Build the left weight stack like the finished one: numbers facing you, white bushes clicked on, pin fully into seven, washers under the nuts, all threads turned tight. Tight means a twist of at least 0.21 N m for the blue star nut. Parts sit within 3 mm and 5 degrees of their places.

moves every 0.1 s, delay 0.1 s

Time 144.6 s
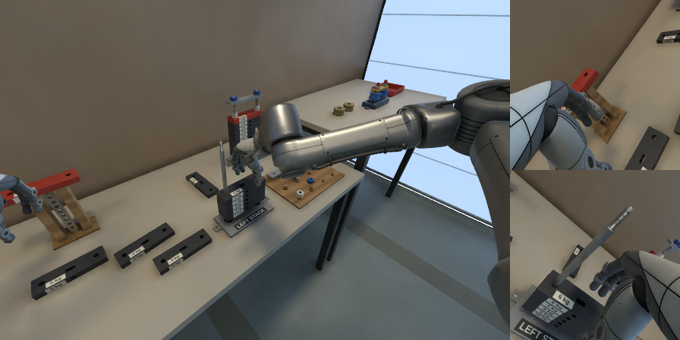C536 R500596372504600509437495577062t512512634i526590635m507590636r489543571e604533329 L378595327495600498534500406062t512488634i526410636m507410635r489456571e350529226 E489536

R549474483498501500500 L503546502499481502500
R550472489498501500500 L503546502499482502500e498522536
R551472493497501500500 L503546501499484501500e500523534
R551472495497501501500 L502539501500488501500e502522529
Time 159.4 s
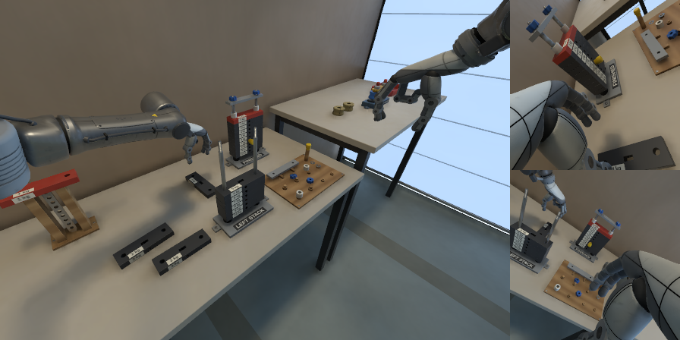C536 R581550365500600500442500581062t512512634i526590635m507590636r489543571e643519273 L450607415492600505449500414061t512488634i526410636m507410636r489457571e402542312 E489536

L495538502500517500500e514531507
L496535501500514500500
L498527499500510500500
L499516499
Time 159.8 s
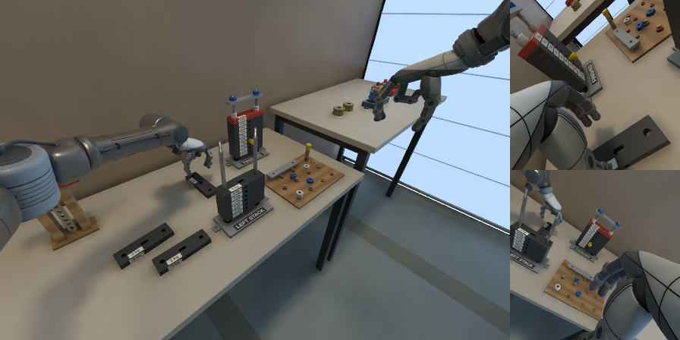C536 R581550365500600500442500581062t512512634i526590635m507590636r489543571e643519272 L448624417494600506430500428061t512488634i526410636m507410636r489457571e407556314 E489536

L499506498500502501500
hold
hold
hold
hold
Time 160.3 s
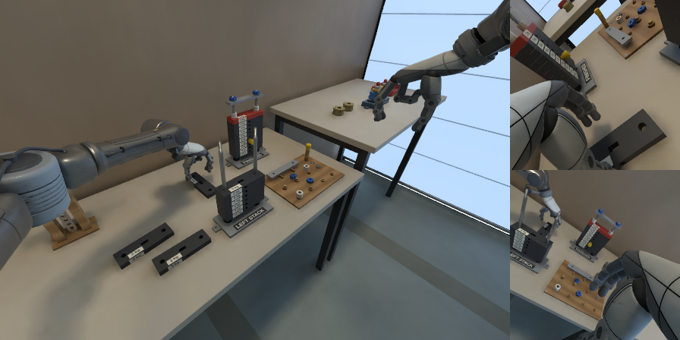C536 R581550365500600500442500581062t512512634i526590635m507590636r489543571e643519272 L448626417493600506429499430061t512488634i526410636m507410636r489457571e408558315 E489536

hold
L499498498
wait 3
L500507499t500499500m500501500
L500515499501500499500t500492499i500504499m500504499r500500499
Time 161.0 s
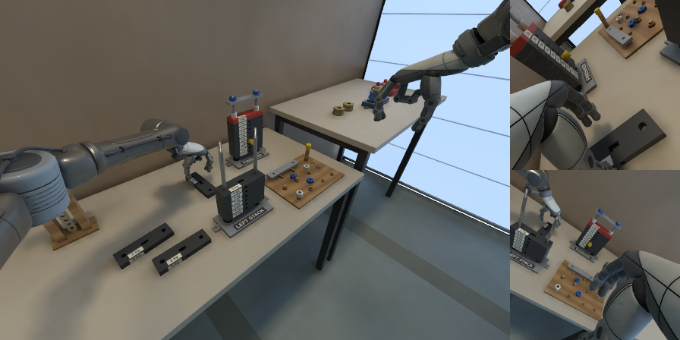C536 R581550365500600500442500581062t512512634i526590635m507590636r489543571e643519273 L448626417493600506429499430061t512488634i526410636m507411636r489457571e408558315 E489536

L500523499t500499500i500501500m500502500r499500500
L499525499t500494500i500503500m500503500r500500499
L500524498t500502500i500500501m500499500r500500501
L499517498
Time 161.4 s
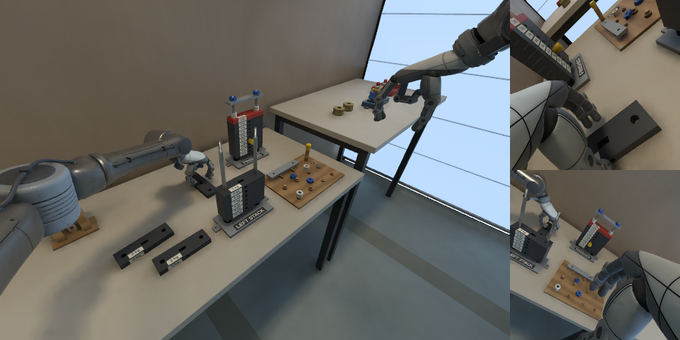C536 R581550365500600500442500581062t512512634i526590635m507590636r489543571e643519272 L448635417494600506429500430053t513483634i526413635m507414635r489457571e410564315 E489536

L500509498i500499500
hold
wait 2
Lt501496500i500504499m500503500
Lt501495500i500505500m500505500
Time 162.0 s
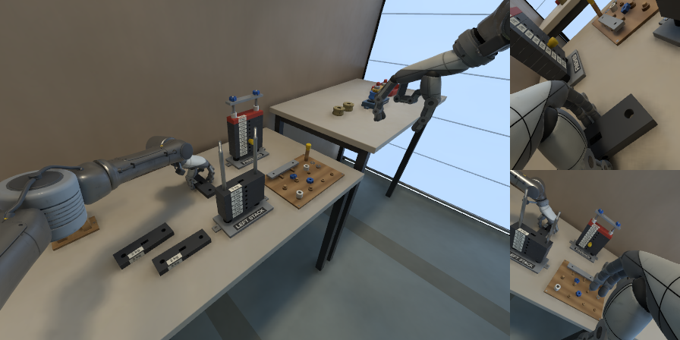C536 R581550365500600500442500581062t512512634i526590635m507590636r489543571e643519273 L448639417494600507429500430057t513485634i526412636m507412635r489457572e412567315 E489536

Li500505500m500505500
Lt501496500i500505500m500505500
Lt500501500i500505500m500505500
Lt500500501i500501500m501500500r500500499
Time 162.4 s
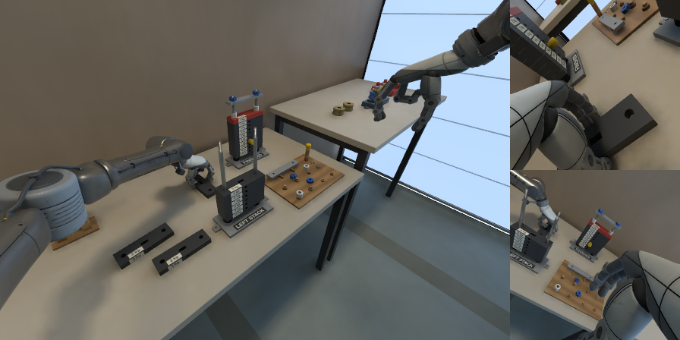C536 R581550365500600500442500581062t512512634i526590635m507590636r489543571e643519272 L448639417494600507429500430048t513483634i526419636m507419635r489457572e412567315 E489536

Lt501484498i499507499m500506498r500500498
Lt503467492i498514497m500514496r500500497
Lt504458486i498521495m499519494r500500497
Lt504460486m499519493r500500497
L499494498t504459485i498523494m499522492r500500497
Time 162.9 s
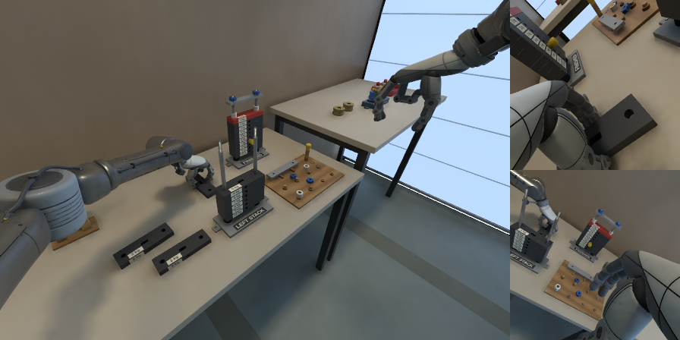C536 R581550365500600500442500581062t512512634i526590635m507590636r489543571e643519273 L448639417494600507429501430043t514478634i526419635m507419635r489457568e411567315 E489536

L500487498t504460485r500500497
L501477497500499500500t504460485r500500497e498484502
L504467495500496500500t504460485r500499497
L507456491500492500500t504460485r500499497
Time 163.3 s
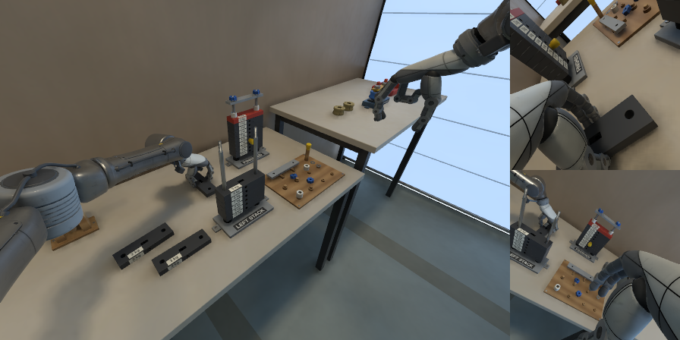C536 R581550364500600500442500581062t512512634i526590635m507590636r489543571e643519271 L448635416494600506430500429042t514478634i526420635m507419635r489456564e409561314 E489536

L511449488500487500500t504460485r500499497
L512448488501484500500t504460485r500499498
L513452488500482500500t504460485r500499499
L512456489500481500500t504460485r500498499e500467497
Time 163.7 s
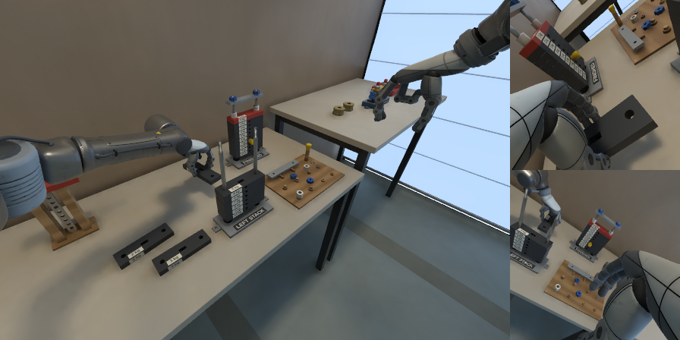C536 R581550364500600500442500581062t512512634i526590635m507590636r489543571e643519272 L452619413493600506442500419042t514478634i526420635m507419635r489455561e403549312 E489536

L511457490500481500500t504460485e503469497
L510460490500482499500t504460485e506473499
L509461490500482499500t504460485e508477500
L509463490500481500500t504460485e511478500
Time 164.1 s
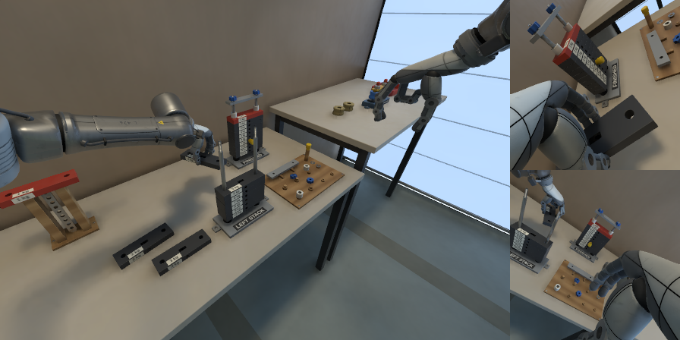C536 R581550365500600500442500581062t512512634i526590635m507590636r489543571e643519272 L457603410492600504466500406042t514478634i526420635m507419635r489453560e402536311 E489536

L510464490500481500500t504460485e514478501
L511464490500481500500t504460486m499522493e516478501
L511464489500482500500t504460486e518479502
L512465488500482501500t504460485e520479501
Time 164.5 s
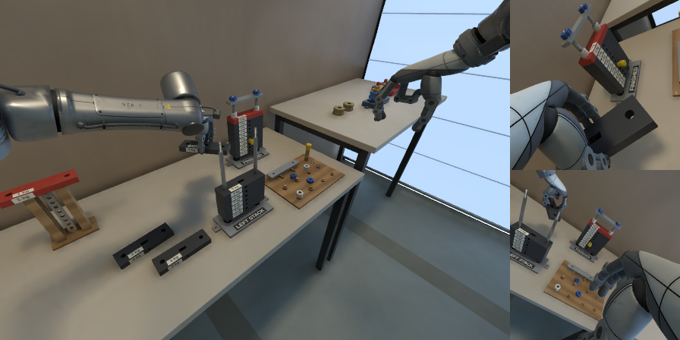C536 R581550365500600500442500581062t512512634i526590635m507590636r489543571e643519272 L461589406492600501492501400042t514478634i526420635m507419635r489453560e406527310 E489536

L513466487500482501500t504460485e523480502
L515466486500482500500t504460486e524480501
L516467485500481500500t504460486e527480501
L517467483499481500500t504460486e530480501
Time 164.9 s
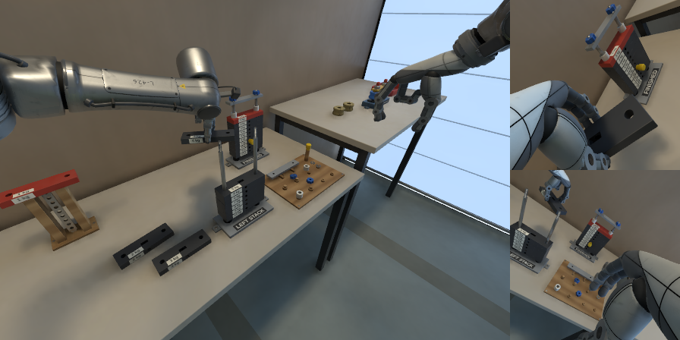C536 R581550365500600500442500581062t512512634i526590635m507590636r489543571e643519272 L466577402491600499518501402042t514478634i526420635m507419636r489453560e413518310 E489536

L520469481499482501500t504460486e531482500
L524470478500482501500t504460486e533483500
L527473475500482500500t504460486m498523492e536483500
L530477473499482500500t504460486e537485498
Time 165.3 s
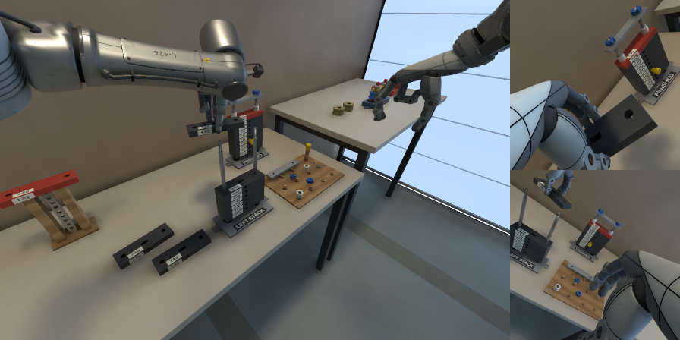C536 R581550365500600500442500581062t512512634i526590635m507590636r489543571e643519272 L476564393492600497547501412042t514478634i526420635m507419636r489453560e427507309 E489536

L531482472499484500500t504460486e536489499
L528487475500488501500t504460486e531493499
L521492480500492501500t504460486e524496499
L512495487499496500500t504460486e516499500
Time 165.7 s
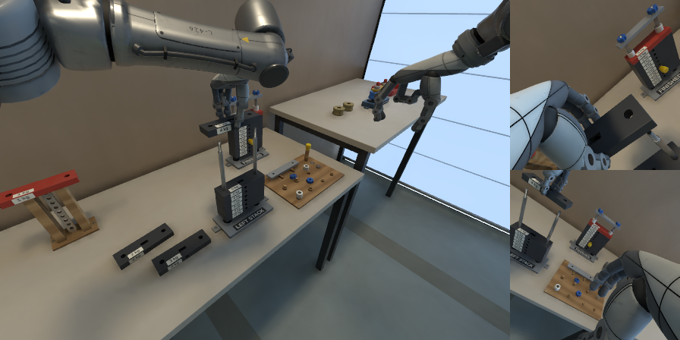C536 R581550365500600500442500581062t512512634i526590635m507590636r489543571e643519272 L487559384492600496563501422042t514478634i526420635m506419636r489453560e436504308 E489536

Lt503460486e509500501
L499496497t503460486
L498496498500500500500t503460486
L499496498t503460486
